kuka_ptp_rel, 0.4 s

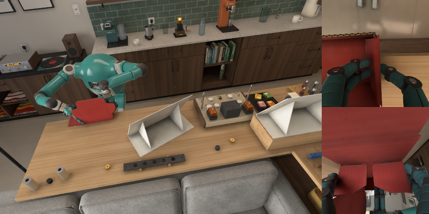R joints 95 55 -44 93 113 -70 -133, 541 -4 899, -9 76 -64, -99 -12 0, 126, tips 0 -82 142, 12 62 146, -12 65 146. L joints 133 75 -86 104 -70 89 152, 510 196 908, 0 -3 -100, -7 100 -3, 13, tips 0 15 145, 12 -17 145, -12 -14 145. Torso joints 324. Base. Camera 1512 637 1854, -73 -5 -68, 0 100 -7

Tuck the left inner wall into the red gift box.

R: PTP_REL {A1 -0.04, A2 0.05, A3 0.03, A4 0.04, A5 0.02, A6 0.01, A7 -0.02}
R: GRIP(124.4)
L: PTP_REL {A1 -4.51, A2 7.58, A3 3.61, A4 2.62, A5 4.33, A6 -9.45, A7 -5.39}
L: GRIP(0.0)
L: SET_index({index_x 0.0, index_y 1.1, index_z 0.3})
L: SET_middle({middle_x 0.0, middle_y 1.2, middle_z -0.1})
